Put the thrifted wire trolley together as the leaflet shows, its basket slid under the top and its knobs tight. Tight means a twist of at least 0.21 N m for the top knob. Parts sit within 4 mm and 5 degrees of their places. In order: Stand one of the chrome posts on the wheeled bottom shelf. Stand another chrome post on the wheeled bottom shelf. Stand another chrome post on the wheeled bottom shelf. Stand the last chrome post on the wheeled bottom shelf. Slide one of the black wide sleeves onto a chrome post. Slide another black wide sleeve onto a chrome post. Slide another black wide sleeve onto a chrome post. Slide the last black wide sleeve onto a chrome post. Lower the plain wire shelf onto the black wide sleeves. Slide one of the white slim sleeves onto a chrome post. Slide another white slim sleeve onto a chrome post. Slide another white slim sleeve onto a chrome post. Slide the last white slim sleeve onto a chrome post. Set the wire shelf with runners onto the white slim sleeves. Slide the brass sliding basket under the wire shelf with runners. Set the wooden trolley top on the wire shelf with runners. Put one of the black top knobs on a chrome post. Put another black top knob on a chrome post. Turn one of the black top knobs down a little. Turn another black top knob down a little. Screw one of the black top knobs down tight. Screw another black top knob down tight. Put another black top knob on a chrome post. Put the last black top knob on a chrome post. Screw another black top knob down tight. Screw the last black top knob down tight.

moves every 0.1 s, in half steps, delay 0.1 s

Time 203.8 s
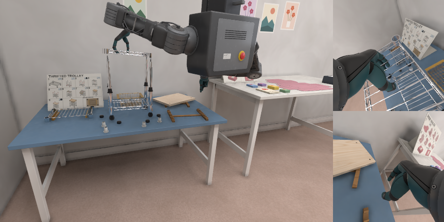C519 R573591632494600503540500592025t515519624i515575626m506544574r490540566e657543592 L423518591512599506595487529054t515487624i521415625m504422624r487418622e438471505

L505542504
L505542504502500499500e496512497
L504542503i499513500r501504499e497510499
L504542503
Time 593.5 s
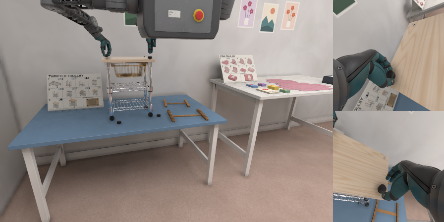C519 R471514581500600500500500600042t514519625i524575625m506575625r490540566e552433587 L391523604500600499453499412023t516473624i525435625m506435625r490458556e370457497

L499496501500604500500
L499496501500612500500
L500496503500598500500
L500496500500558500500
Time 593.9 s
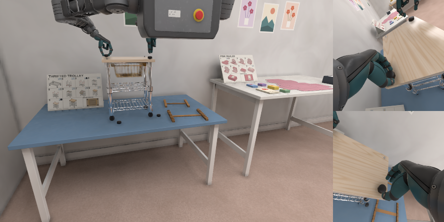C519 R471514581500600500500500600042t514519625i524575625m506575625r490540566e552433587 L391523604500600500408500461022t516472624i525435625m506435626r490458556e377467511

hold
Lt499483495i498510497m500509496r500499500
hold
Lt499487496i498508498m500507497
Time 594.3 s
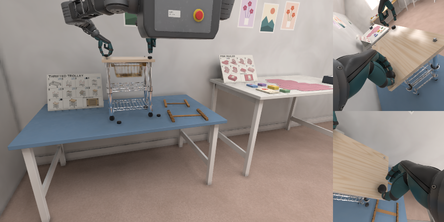C519 R471514581500600500500500600042t514519625i524575625m506575625r490540566e552433587 L391523604500600500401500486022t516472624i525435625m506435626r490458556e381468518

L500496500500498500500t500495499i499503499m500503499
L499496501500496500500t500501500i500499500m500499500r500501500
L499496501500492500500t500503500i501497500m500497500
L499496501500484500500t500504500i500495500m500495500
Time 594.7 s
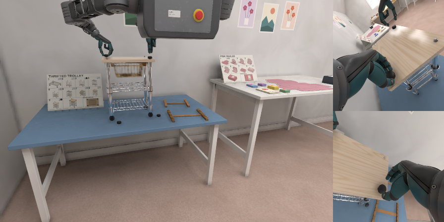C519 R471514581500600500500500600042t514519625i524575625m506575625r490540566e552433587 L391523604500600500401500484025t516474625i524434625m506434626r490457556e381468518

L499500499499448501500t500506500i500494500m500493500r500501504
L499502499497412500500t500503500i499496500m500495500r500502506e451488414
L498502496499396499500r500501507
L501500499501398499500r500501506e462474416
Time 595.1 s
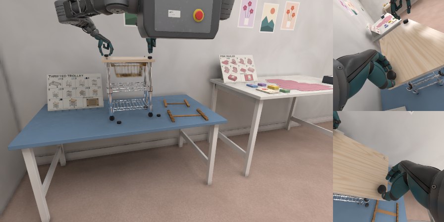C519 R471514581500600500500500600042t514519625i524575625m506575625r490540566e552433587 L390523605499600499411499454036t515479624i525428625m506428626r490459559e375467509

L503500500501406499500
L501500501501416499500
L500502500501422499500r500500501
L501500499499424499500e493474483
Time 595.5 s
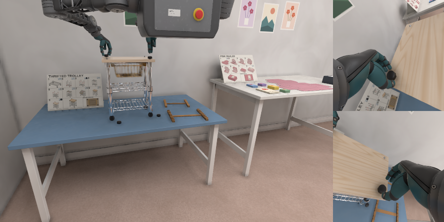C519 R471514581500600500500500600042t514519625i524575625m506575625r490540566e551433587 L390523604499600500458499409037t515479624i524428625m506427626r490460565e370462496

L501500499499424499500
L500500500500424500500e501482508
L500500500501422499500
L501500501501414499500
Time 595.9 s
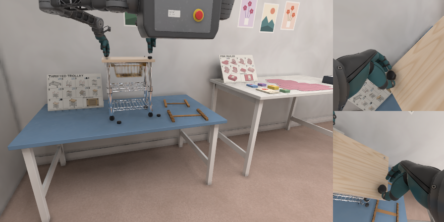C519 R471514581500600500500500600042t514519625i524575625m506575625r490540566e552433587 L391523604500600499508499400037t515479624i524428625m506427626r490460566e369458494

L500500503499402499500e517496550
L500502503499392499500
L501500501499384499500
L501502499497380500500e545504594
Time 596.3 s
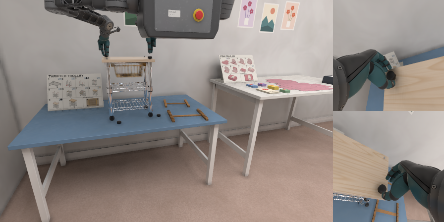C519 R471514581500600500500500600042t514519625i524575625m506575625r490540566e552433587 L391522605501600500567500425037t515479624i524428625m506427626r490460566e372457502

L501502499497378500500
L500502500497392500500
L503502500497416500500
L503502497496448499500
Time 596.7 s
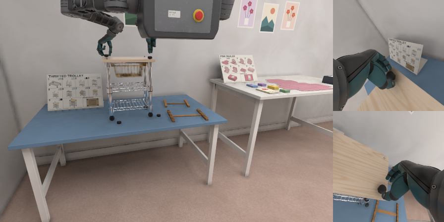C519 R471514581500600500500500600042t514519625i524575625m506575625r490540566e552433587 L390522605500600501600500496037t515479624i524428625m506427626r490460566e381460519

L501502499497476500500e515496519
hold
hold
hold
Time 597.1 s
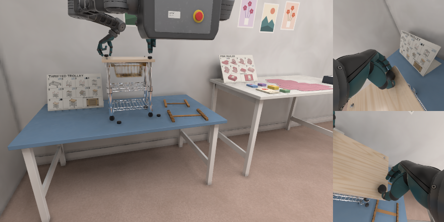C519 R471514581500600500500500600042t514519625i524575625m506575625r490540566e552434587 L390523604500600500598500520037t515479624i524428625m506427626r490460566e386460525

Lt500495500i500505500m500506500
L500500500500502500500
Lt499495500i500505500m500506500
L500500500500504500500t499496500i500505500m500506500
